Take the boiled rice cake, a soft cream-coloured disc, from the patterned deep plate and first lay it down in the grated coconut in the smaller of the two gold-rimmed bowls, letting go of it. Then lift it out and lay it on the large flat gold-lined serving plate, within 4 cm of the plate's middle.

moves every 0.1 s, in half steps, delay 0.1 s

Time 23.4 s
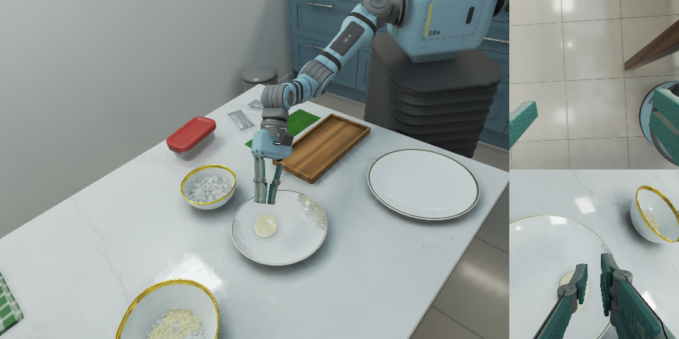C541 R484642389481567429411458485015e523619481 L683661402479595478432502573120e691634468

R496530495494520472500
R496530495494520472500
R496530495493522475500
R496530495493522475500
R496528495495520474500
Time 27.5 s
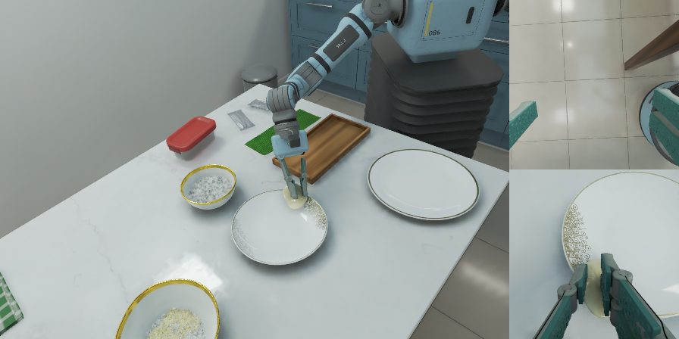C541 R503656407510580440401500484015e517626496 L683661402479595478432502573120e691634468

R504492509
R503482507499498503500
R502474504501498506500
R502470504501498506500
R503470507499496507503
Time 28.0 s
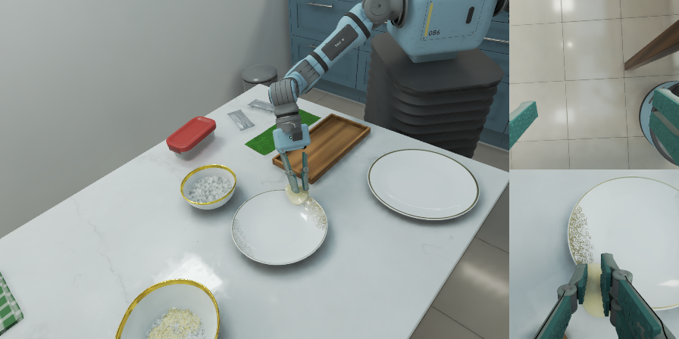C541 R504652409508580440402497483015e515625498 L683661402479595478432502573120e691634468

R504478509498494514503
R503488507498492521504
R504494509498490525500
R506496513496488530500
R506498515497488532500
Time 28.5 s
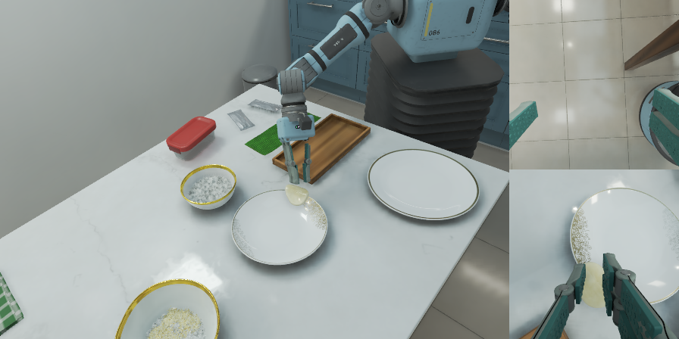C541 R505647411499580439404481477020e514625500 L683661402479595478432502573120e691634468

R505498517497488532504
R506498519497488532500
R508498518497488532500
R508498518498488531500
R508498518498488531505
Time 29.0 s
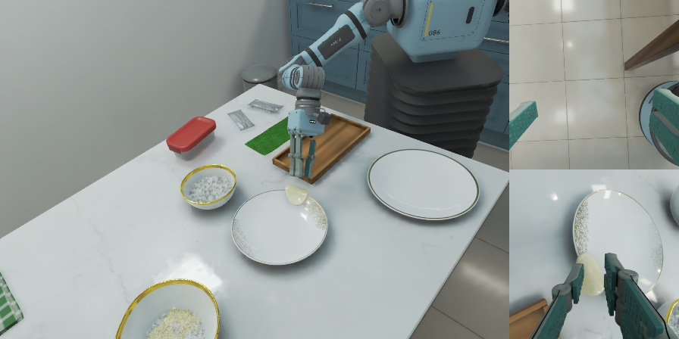C541 R507646415481574435418452469024e511626508 L683661402479595478432502573120e691634468

R508500518497488532500
R507500516497488532500
R506498515497488532500
R505500511498488531503
R504508509497488534500
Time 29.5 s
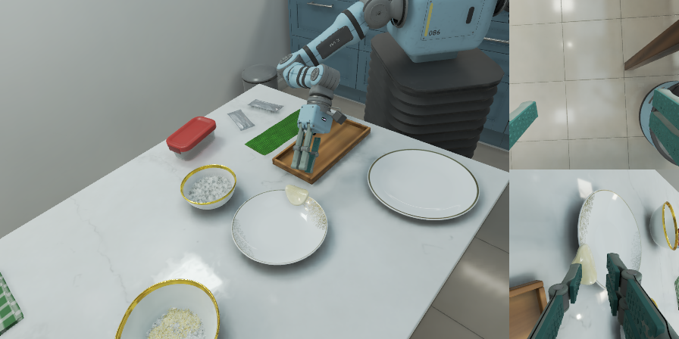C541 R509646420467564430441429463029e510626515 L683661402479595478432502573120e691634468

R504516509497488532500
R502526505497488532500
R498532501498490529500
R497528499497492523500
R498520496498494516500
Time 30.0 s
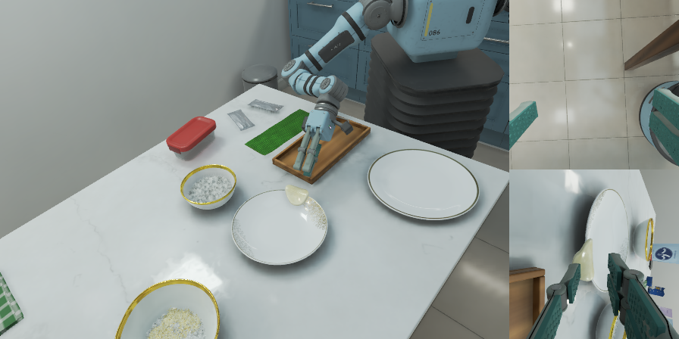C541 R510651422458551425469414459032e514635520 L683661402479595478432502573120e691634468

R499510498500496509500
hold
R501500502
hold
R498502501502500499506
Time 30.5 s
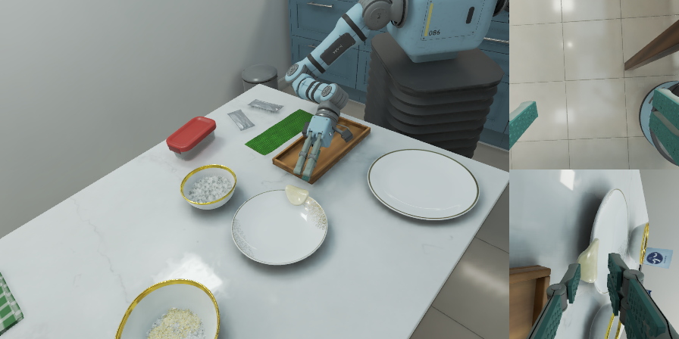C541 R510654421456547423477412459032e517638522 L683661402479595478432502573120e691634468

R488506497507492497500
R476512495512486493507
R477516493514490492500
R489516490513496494500
R494516487509500496500
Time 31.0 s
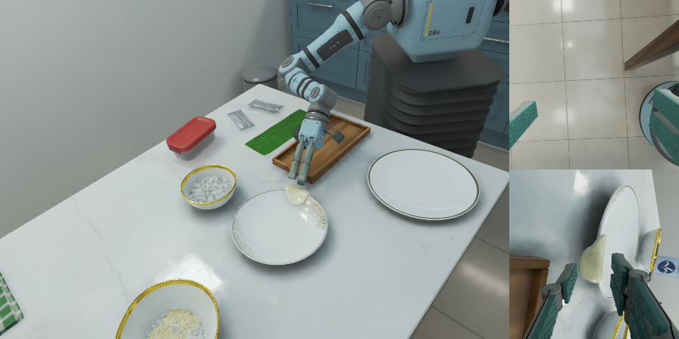C541 R506657420464555425476416450040e512631522 L683661402479595477432502573120e691634468

R496514486505500498500
R494510487500500500500
R494508487495500502500
R494506487491500504500
R494504487491500504500
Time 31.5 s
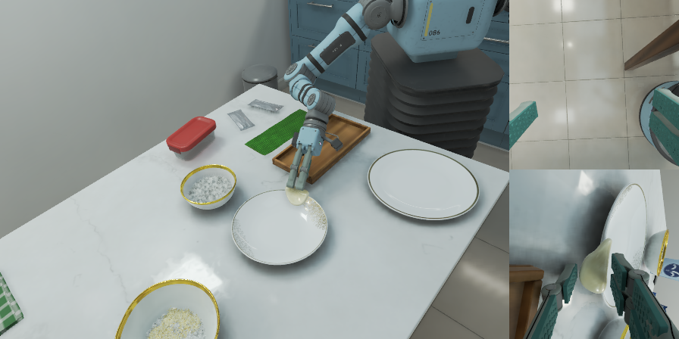C541 R504660416464556425476417449040e515636518 L683661402479595478432502573120e691634468

R495500489491500504500
R496498491491500504496
R500496500
R504492509498500501491
R506486513496500502500
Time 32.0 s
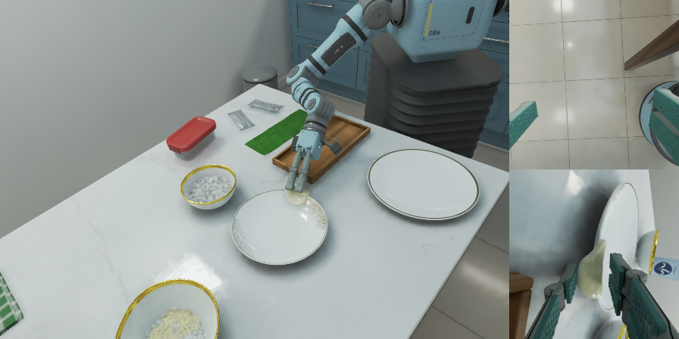C541 R503660414463550422479413455034e517638518 L683661402479595478432502573120e691634468

R505486511493500503490
R503490507493500503500
R502492504495500502493
R499496498496500502500
R498500495496500502492
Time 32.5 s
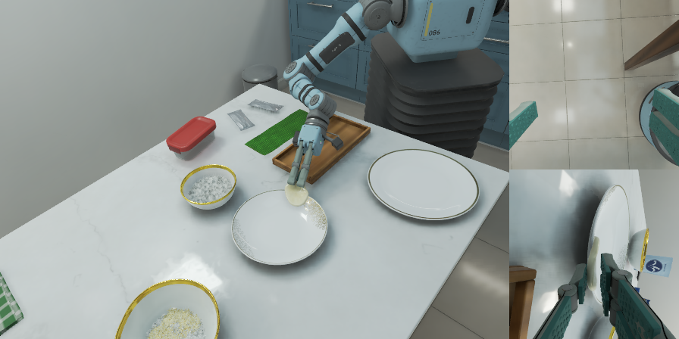C541 R504657416462545419481411459015e515636522 L683661402479595478432502573120e691634468

R498504496
R500506500
hold
R500502500
hold
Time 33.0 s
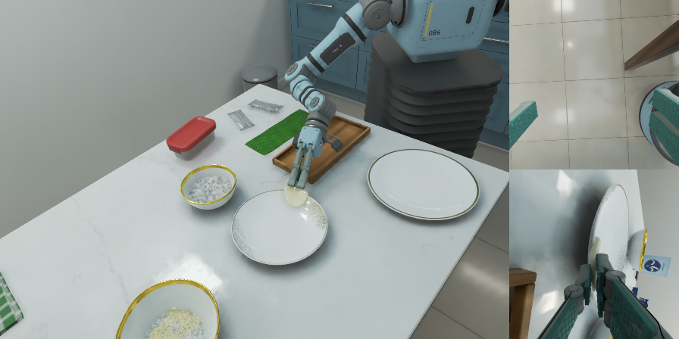C541 R504658416461544419481410461005e516637522 L683661402479595478432502573120e691634468

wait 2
R500488500
R499474498
R498468496
R496468495
R489466496502502499500
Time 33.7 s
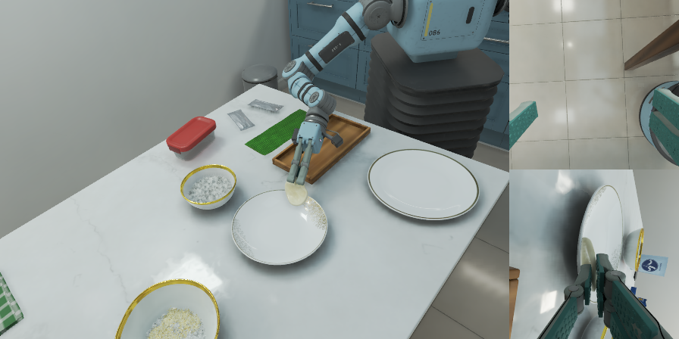C541 R504653415461544419481410460005e514634521 L683661402479595478432502573120e691634468

R482462495504504498500
R474454492504506498500
R470452491505508498500
R472456491505508498500
R474460492505506498500
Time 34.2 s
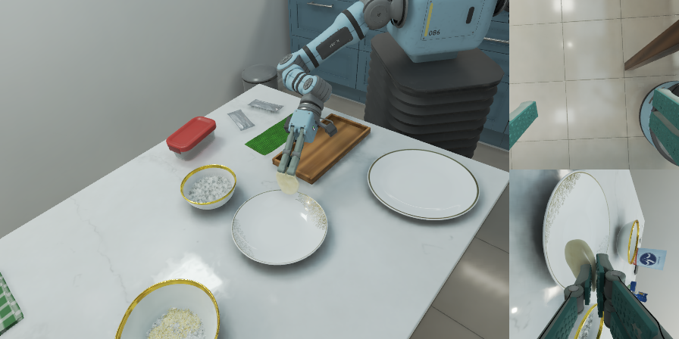C541 R497641413458548423477412458005e510627516 L683661402479595478432502573120e691634468

R486476498
hold
R500498500
hold
hold
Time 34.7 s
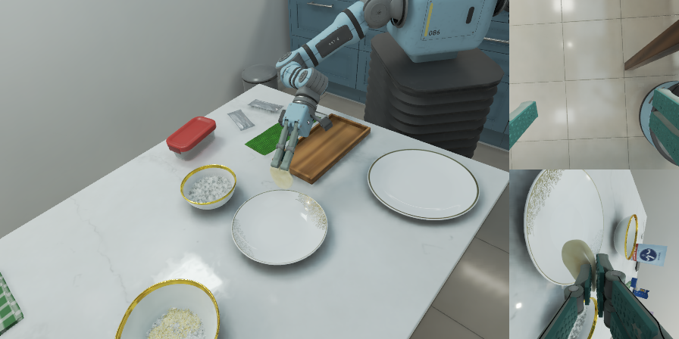C541 R495637412458550424476413457005e509624513 L683661402479595478432502573120e691634468

hold
hold
hold
hold
hold
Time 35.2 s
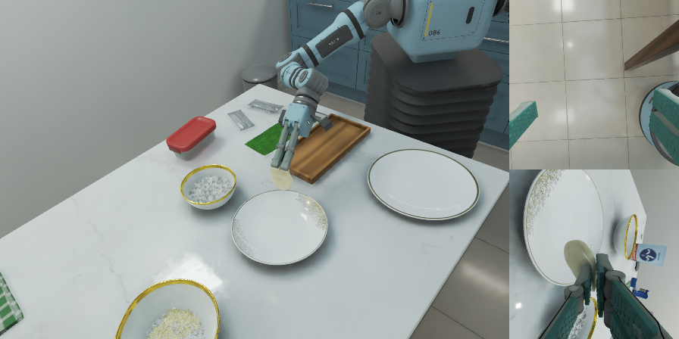C541 R495637412458550424476413457005e509624513 L683661402479595478432502573120e691634468

hold
R496500502500502500500
R478500501500504500500
R457498501502508499500
R436498504502512499500
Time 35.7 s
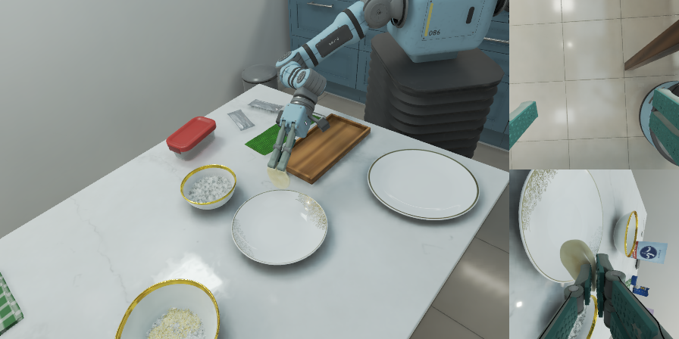C541 R492637412456550425475413457005e509624513 L683661402479595478432502573120e691634468

R421498504502514499500
R413498506502514499500
R410498505504516498500
R410498505504516498500
R410498505502516499500
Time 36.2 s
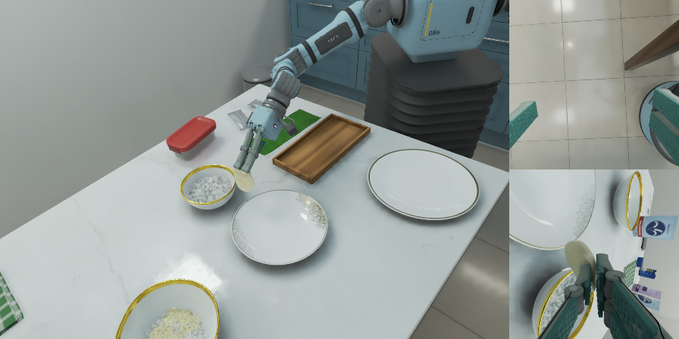C541 R469637413448553433468415458005e508620511 L683661402479595477432502573120e692634468

R411498506500518500500
R413496506502518499500
R415498505502518499500
R423502503503516501500
R444512503503512501500
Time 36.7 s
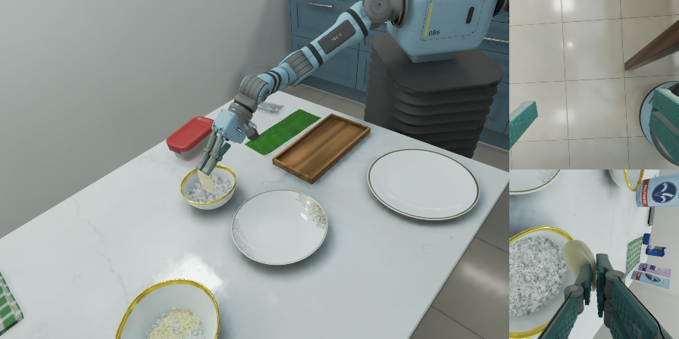C541 R445637415441556442460417462005e511618500 L683661402479595477432502573120e692634468

R466520502501508502500
R480528500501504502500
R489534500
R496538500502502499500
R500538500
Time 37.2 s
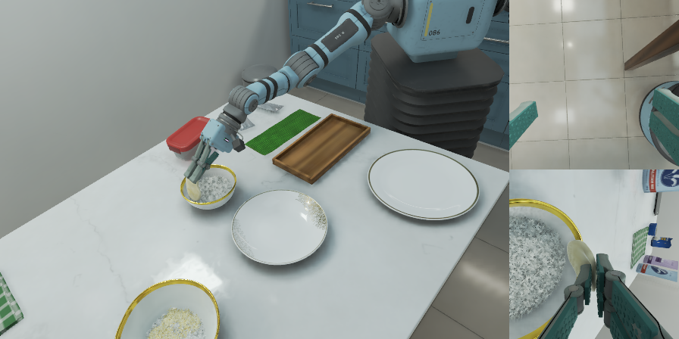C541 R438644415438557445458418462005e514616491 L683661402479595477432502573120e691634468

R504528505503500497500
R508520508505500496500
R511514510505500496500
R514512511506500493500
R514512511506500493500
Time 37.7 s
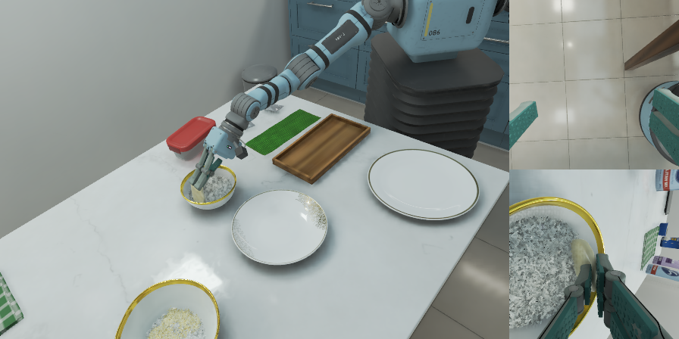C541 R440651417440560447455420460005e515618491 L683661402479595478432502573120e691634468

R511512510506500493500
R510512509506500493500
R508514509508500492500
R508514508508500492500
R507514506506500493500
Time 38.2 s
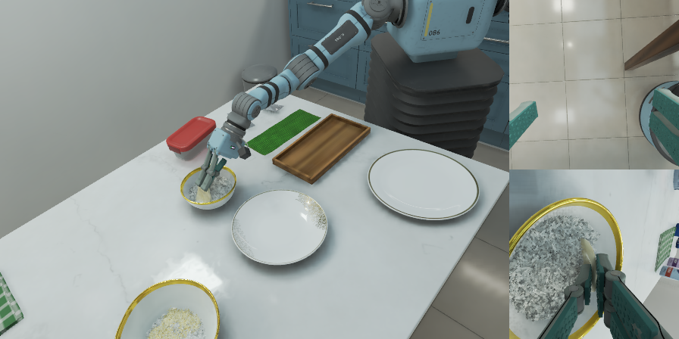C541 R443654419444567451450426455005e514618493 L683661402479595478432502573120e691634468

R506516504506500493500
R503516503506500493500
R503514503506500493500
R503512503506500493500
R501508502
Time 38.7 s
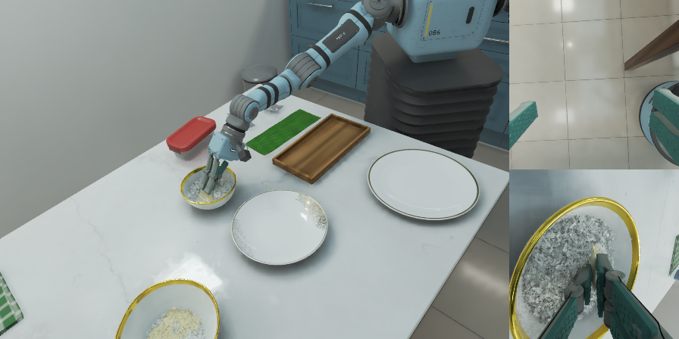C541 R444659420449573455445432452005e515616489 L683661402479595478432502573120e691634468

hold
hold
hold
hold
hold
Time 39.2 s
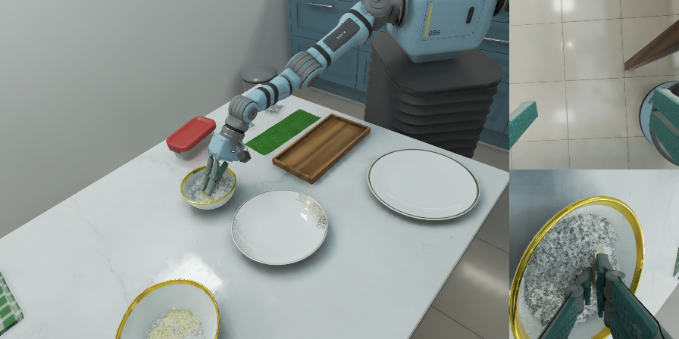C541 R444659420450574455444433451005e516615488 L683661402479595478432502573120e691634468

hold
hold
hold
hold
hold
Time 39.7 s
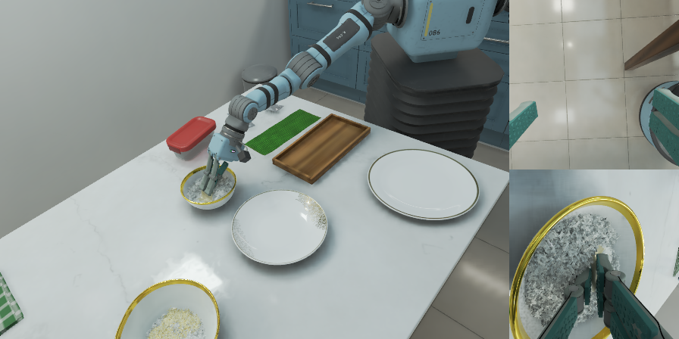C541 R444659420450574455444433451005e516615488 L683661402479595478432502573120e691634468

hold
hold
hold
hold
hold
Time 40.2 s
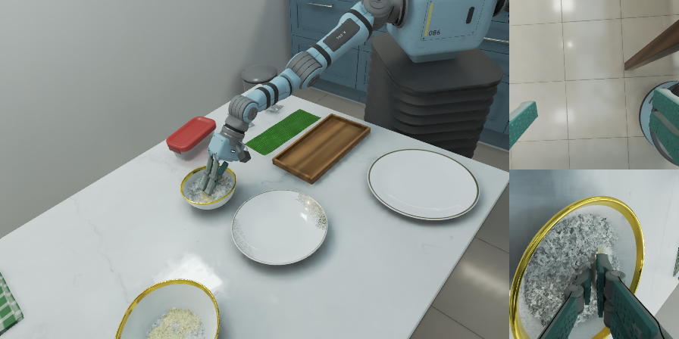C541 R444659420450574455444433451005e516615488 L683661402479595478432502573120e691634468

hold
hold
hold
hold
hold
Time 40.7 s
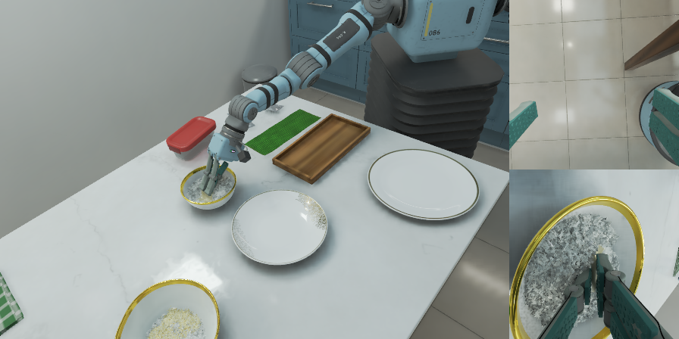C541 R444659420450574455444433451005e516615488 L683661402479595478432502573120e691634468

hold
hold
hold
hold
hold
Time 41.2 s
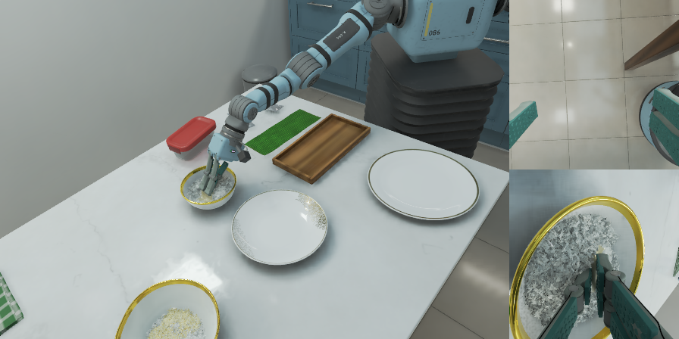C541 R444659420450574455444433451005e516615488 L683661402479595478432502573120e691634468

hold
hold
hold
hold
hold
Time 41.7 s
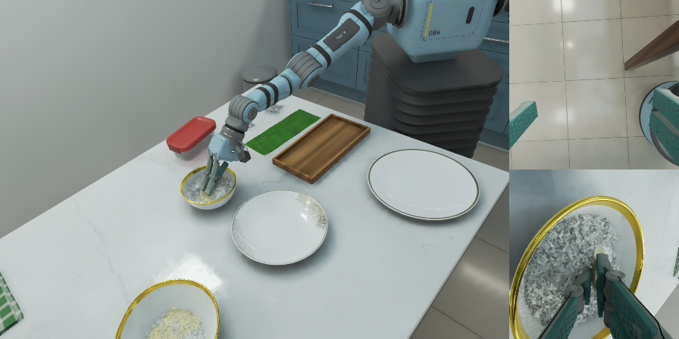C541 R444659420450574455444433451005e516615488 L683661402479595478432502573120e691634468

hold
hold
hold
hold
hold
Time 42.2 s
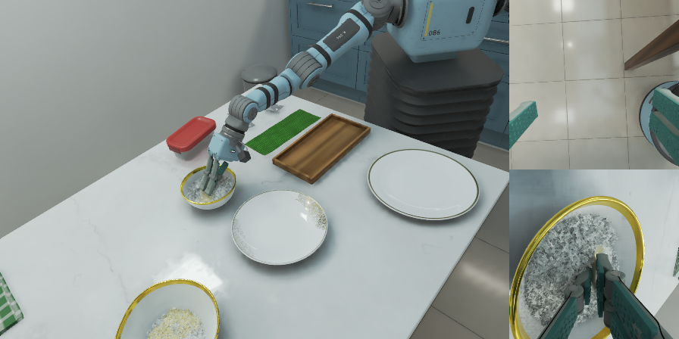C541 R444659420450574455444433451005e516615488 L683661402479595478432502573120e691634468

hold
hold
hold
hold
hold
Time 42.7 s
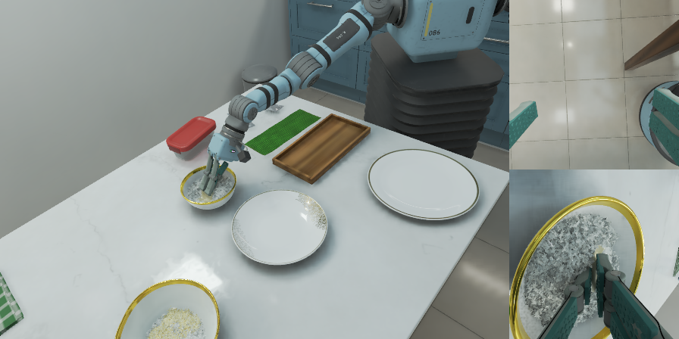C541 R444659420450574455444433451005e516615488 L683661402479595478432502573120e691634468

hold
hold
hold
hold
hold
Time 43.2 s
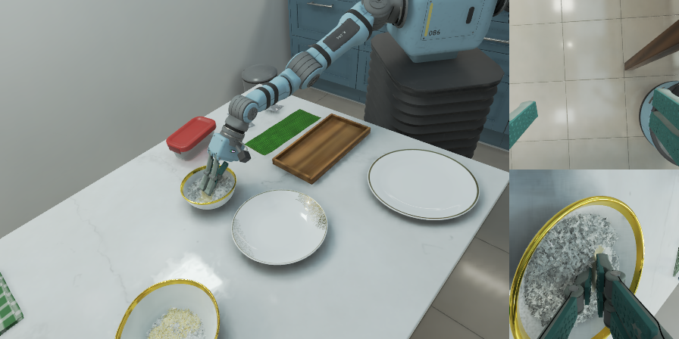C541 R444659420450574455444433451005e516615488 L683661402479595478432502573120e691634468

hold
R500500500500500500514
hold
hold
hold
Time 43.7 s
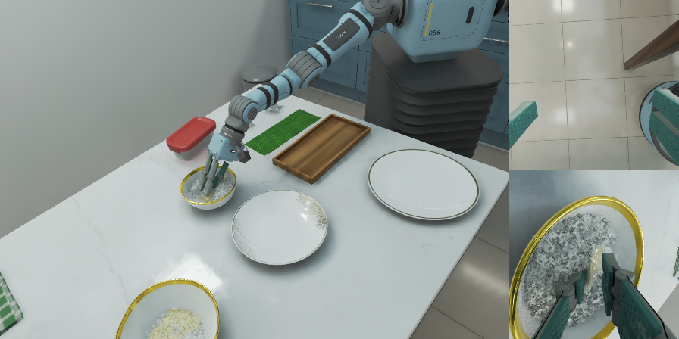C541 R444659420450574455444433451018e516615488 L683661402479595478432502573120e691634468

R503498501502500499508
R506494504
R507490506503500497507
R508488508
R508488508503500497500
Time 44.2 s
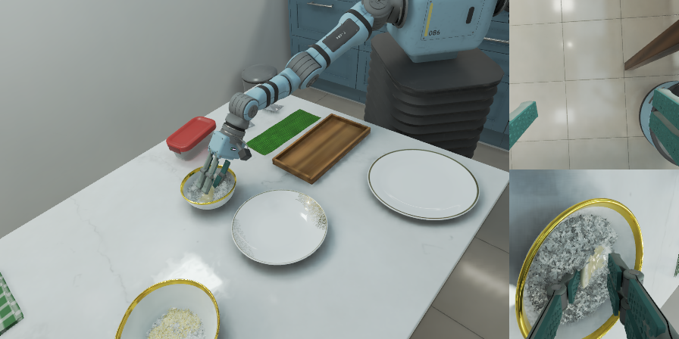C541 R445658421451576457443434450032e515615489 L683661402479595478432502573120e691634468

R508488508503500497500
R507486506503500497500
R507486506505500496500
R504484505
R502486504501500497500
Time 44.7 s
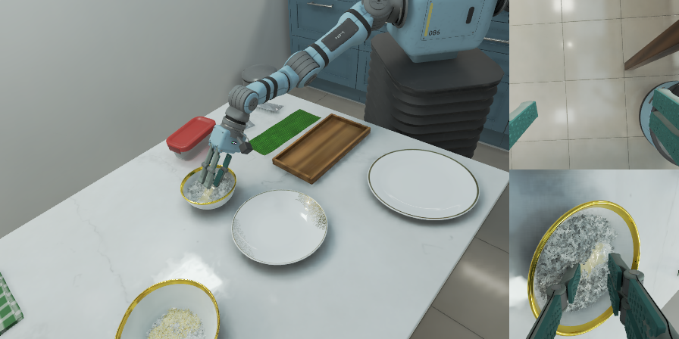C541 R447654423453578459441438448032e514615490 L683661402479595478432502573120e691634468

R501490502
hold
hold
hold
hold
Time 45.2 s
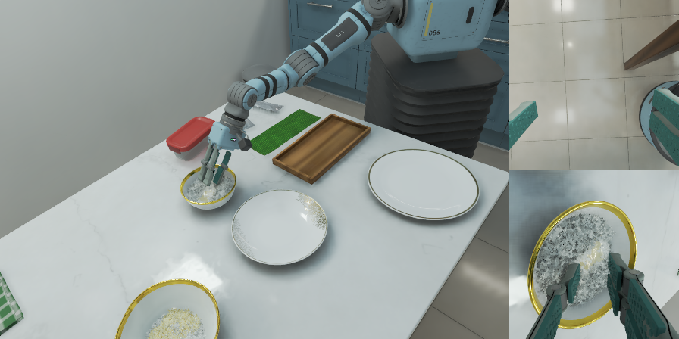C541 R447653423454579459441438448032e514614490 L683661402479595478432502573120e691634468

hold
hold
hold
hold
hold
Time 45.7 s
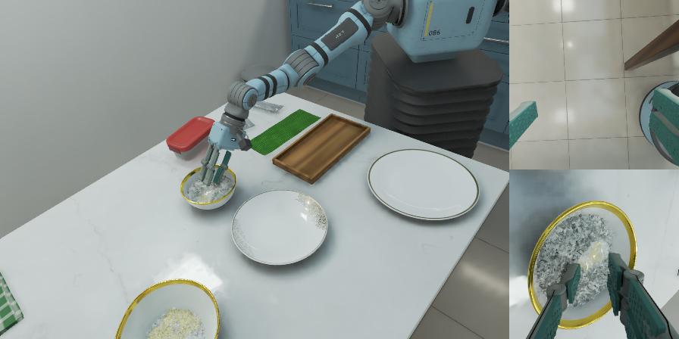C541 R447653423454579459441438448032e514614490 L683661402479595478432502573120e691634468

hold
hold
hold
hold
hold
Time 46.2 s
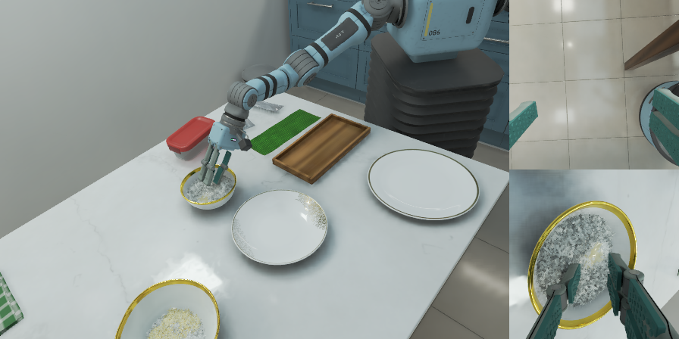C541 R447653423454579459441438448032e514614490 L683661402479595478432502573120e691634468

hold
hold
hold
hold
hold
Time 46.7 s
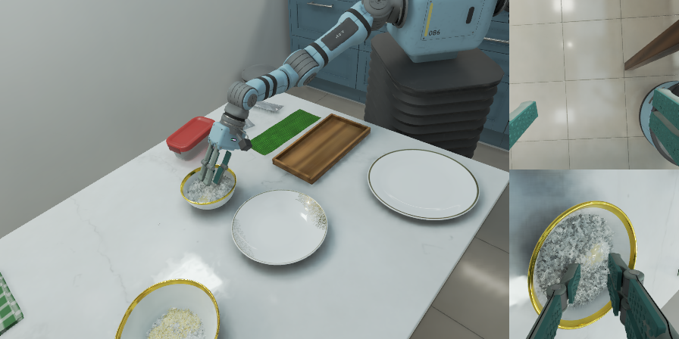C541 R447653423454579459441438448032e514614490 L683661402479595478432502573120e691634468

hold
hold
hold
hold
hold
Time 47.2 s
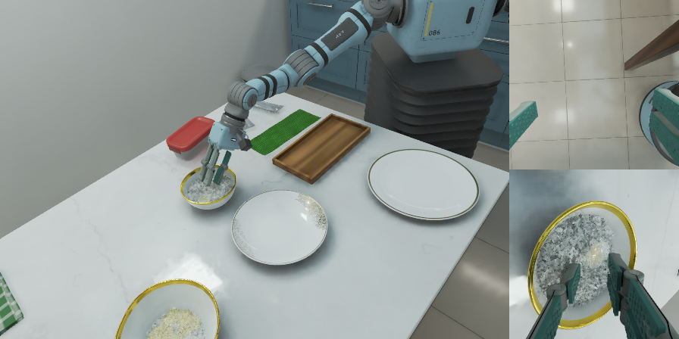C541 R447653423454579459441438448032e514614490 L683661402479595478432502573120e691634468

hold
hold
hold
hold
hold
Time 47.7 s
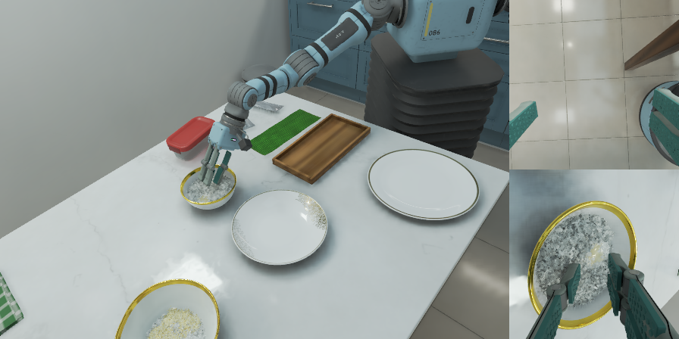C541 R447653423454579459441438448032e514614490 L683661402479595478432502573120e691634468

hold
hold
hold
hold
hold
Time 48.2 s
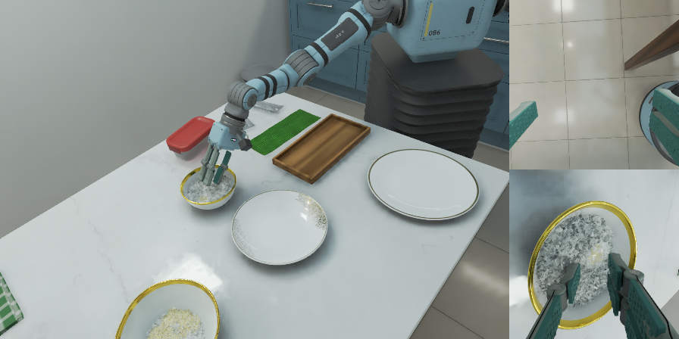C541 R447653423454579459441438448032e514614490 L683661402479595478432502573120e691634468

hold
hold
hold
hold
hold
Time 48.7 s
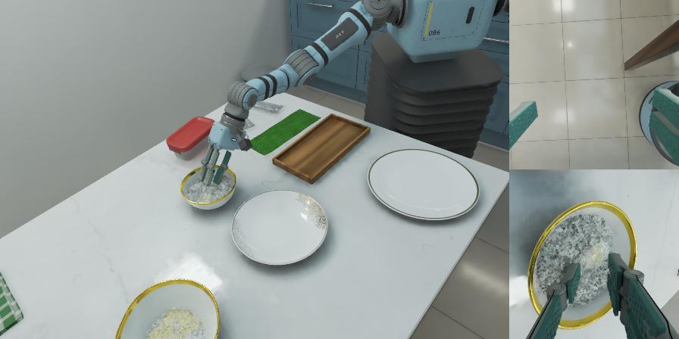C541 R447653423454579459441438448032e514614490 L683661402479595478432502573120e691634468

hold
hold
hold
hold
hold
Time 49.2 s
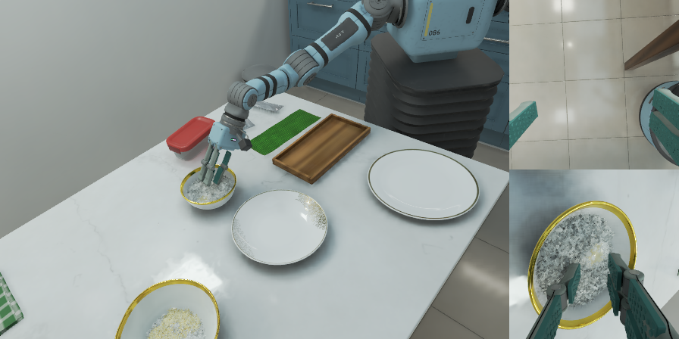C541 R447653423454579459441438448032e514614490 L683661402479595478432502573120e691634468

hold
hold
hold
hold
R503506503502500499500
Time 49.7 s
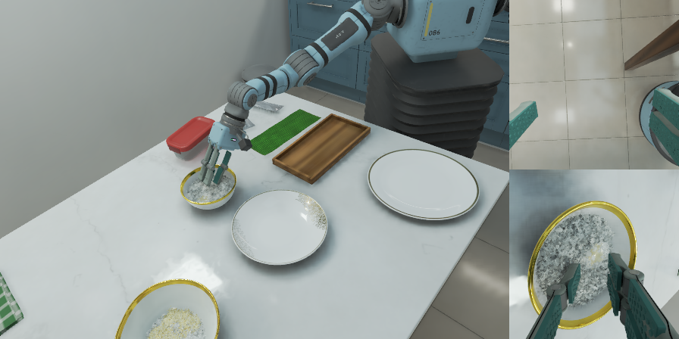C541 R447653423454579459441438448032e514614490 L683661402479595478432502573120e691634468

R506514504503500497500
R507518501503500497500
R505518502503500497500
R500516500503500497500
R497516499503500497500
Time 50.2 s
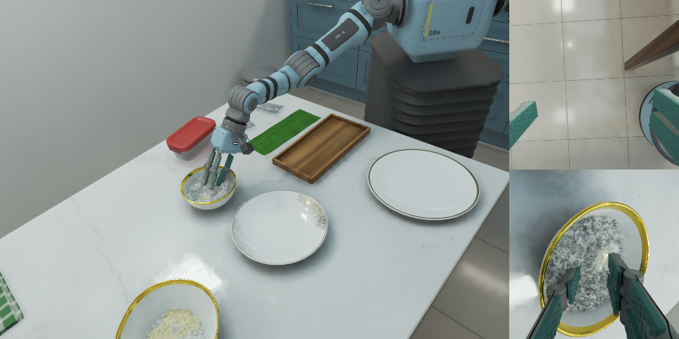C541 R448657424456581461439441447032e515615490 L683661402479595478432502573120e691634468

R497516497
R496514495500500500497
R495510493499500503500
R493508494497500503494
R493506494497500503500
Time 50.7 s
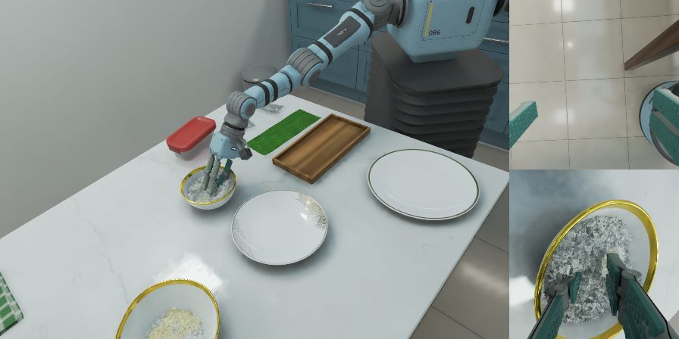C541 R447660423456581461439442446027e516611485 L683661402479595477432502573120e691634468

R492502492497500503500
R493498494497500503500
R497492497499500503495
R497488499499500503500
R500488500497500503496
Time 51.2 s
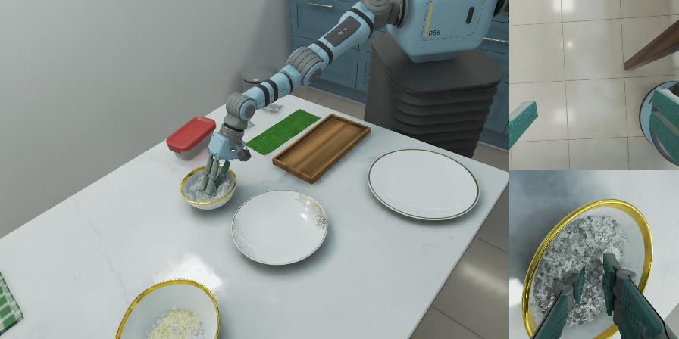C541 R445659421454579460441439447021e517610484 L683661402479595478432502573120e691634468

R499496498
R497506497496500502496
R496510495497500503500
R496510495497500503494
R497512499
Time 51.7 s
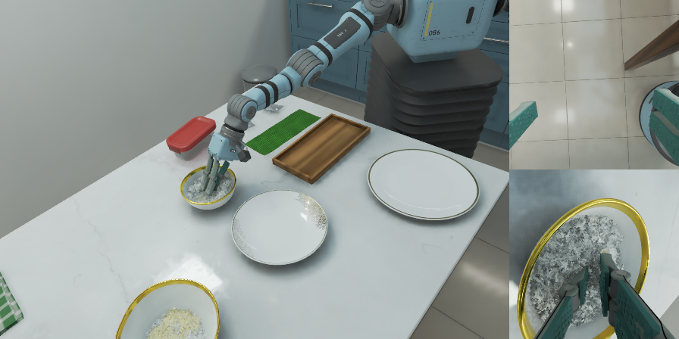C541 R445660421452577458443436449011e516612486 L683661402479595478432502573120e691634468

R501510502
R503506501
hold
hold
hold
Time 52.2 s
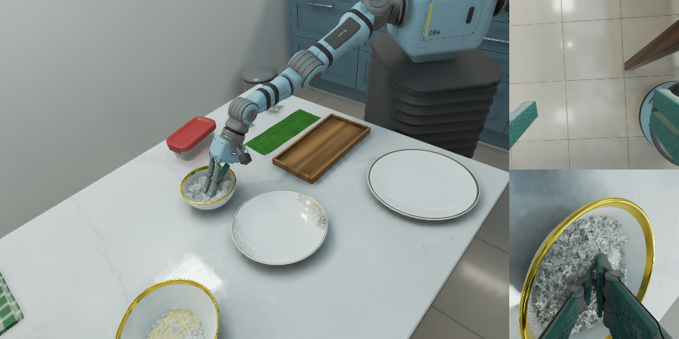C541 R445662421452577457443436449004e517613485 L683661402479595478432502573120e691634468

hold
hold
hold
hold
hold
